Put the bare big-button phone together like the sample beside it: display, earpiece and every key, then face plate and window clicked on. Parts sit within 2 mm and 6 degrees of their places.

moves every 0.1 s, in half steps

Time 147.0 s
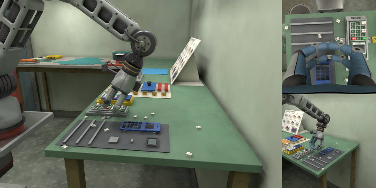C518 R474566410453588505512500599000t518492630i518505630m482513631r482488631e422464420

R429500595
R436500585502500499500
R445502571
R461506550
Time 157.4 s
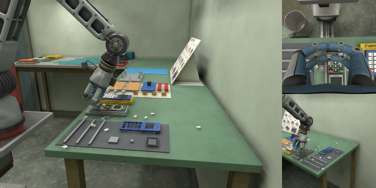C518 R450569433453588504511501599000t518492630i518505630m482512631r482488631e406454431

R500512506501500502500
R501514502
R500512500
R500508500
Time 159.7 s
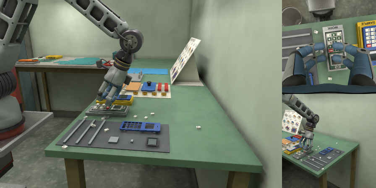C518 R469567430458590510522500598016t518484631i518516630m482516631r482484631e415459428

R614502476498516491500
R611504476498516491500
R600506478498516491500
R582516485498516491500
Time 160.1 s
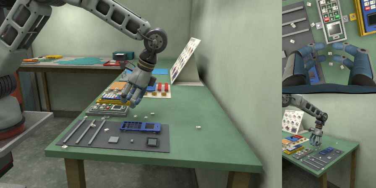C518 R490567426463592512532500595016t518484631i518516630m482516631r482484631e429470425

R557524490498514494500
R530528495499510496500
R510522497
R502510499
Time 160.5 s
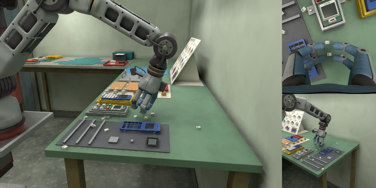C518 R500572424468594514540500592016t518484631i518516630m482516631r482484631e434475423

R500504500499500498500
hold
hold
R500510500t500499500i500502500m500502500r500499500
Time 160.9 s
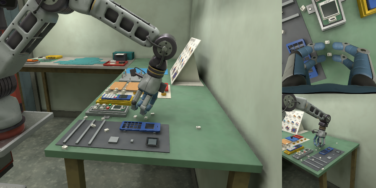C518 R500573424469594514540500592016t518484631i518516630m482516631r482484631e434475424

R500520500
R500524500
R500520500r500499500
R500516500
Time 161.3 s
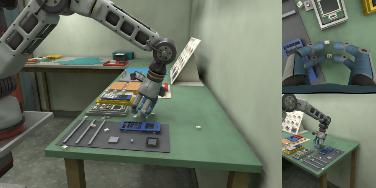C518 R500577424469594514540500592019t518483631i518518631m482518631r482483631e435476423

R500510500
hold
hold
hold
Rt500504500i500497500m500496500r500504500
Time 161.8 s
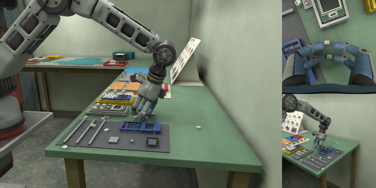C518 R500578424469594514540500592019t518483631i518518631m482518631r482483631e436476423

Rt500506500i500495500m500495500r500505500
Ri500495500m500495500r500505500
Rt500504500i500495500m500495500r500505500
Rt500503500i500495500m500495500r500505500
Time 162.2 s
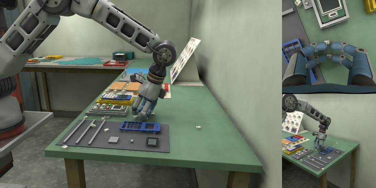C518 R500578424469594514540500592008t518489631i518513631m482512631r482488631e436476423

Rt500503500i500495500m500499500r500501500
Rt500504500i500495500
Rt500504500i500495500
Rt500504500i500496500
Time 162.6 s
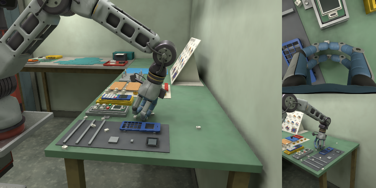C518 R500578424469594514540500592000t518493632i518507631m482512631r482488632e436476423

Rt500500498i500498498m500495497r500505497
R500498500
R500494500t500500498
R500486503497512497500
R498478507492534488500
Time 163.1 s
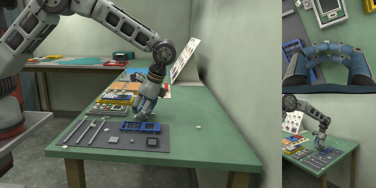C518 R500577424470594514543500590000t518492630i518506630m482512631r482488631e435475423

R495468512485558479500
R489460520479578473500
R481462527475588474500
R469470529472590479500
